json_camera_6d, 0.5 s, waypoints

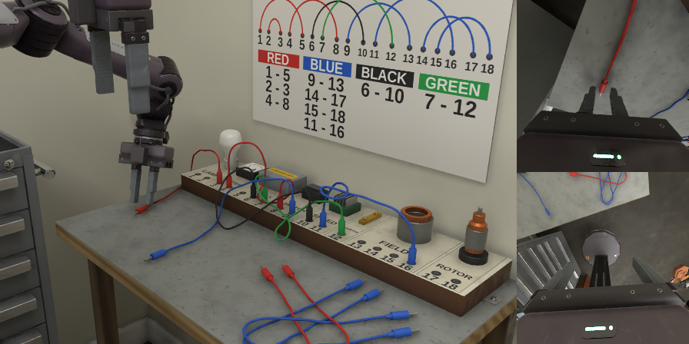R -157 -91 641, 0 94 34, 52 29 -80, 110. L -258 59 1246, -11 99 0, 95 11 -28, 26. Base. Camera 512, 0 -94 -34
{"right": {"position": [-0.157, -0.091, 0.641], "rotation": [0.853, -0.174, 0.492, 0.522, 0.291, -0.802], "gripper": 0.110}, "left": {"position": [-0.258, 0.059, 1.246], "rotation": [0.282, 0.030, 0.959, 0.953, 0.106, -0.283], "gripper": 0.026}, "base": [0.000, 0.000, 0.000]}

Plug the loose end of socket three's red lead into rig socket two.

{"right": {"position": [-0.157, -0.091, 0.642], "rotation": [0.853, -0.173, 0.492, 0.522, 0.291, -0.802], "gripper": 0.110}, "left": {"position": [-0.258, 0.075, 1.252], "rotation": [0.288, 0.026, 0.957, 0.951, 0.112, -0.289], "gripper": 0.000}, "base": [0.000, 0.000, 0.000]}
